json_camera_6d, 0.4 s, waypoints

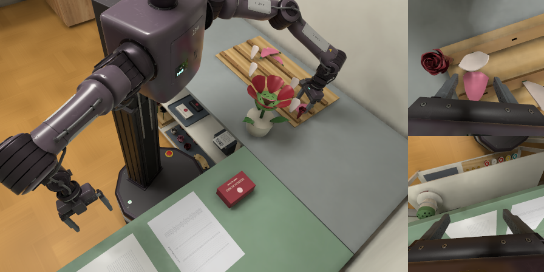R -368 270 996, 29 72 63, 83 -52 22, 110. L 461 -148 1420, -26 61 75, -25 -79 56, 73. Base. Camera 1822, 8 -58 -81
{"right": {"position": [-0.368, 0.270, 0.996], "rotation": [-0.480, -0.459, 0.748, 0.829, -0.516, 0.216], "gripper": 0.110}, "left": {"position": [0.461, -0.148, 1.420], "rotation": [-0.933, 0.039, -0.357, -0.246, -0.794, 0.556], "gripper": 0.073}, "base": [0.000, 0.000, 0.000]}

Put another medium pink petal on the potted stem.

{"right": {"position": [-0.368, 0.270, 0.996], "rotation": [-0.480, -0.458, 0.748, 0.829, -0.516, 0.216], "gripper": 0.110}, "left": {"position": [0.457, -0.133, 1.439], "rotation": [-0.936, 0.035, -0.351, -0.240, -0.791, 0.563], "gripper": 0.073}, "base": [0.000, 0.000, 0.000]}
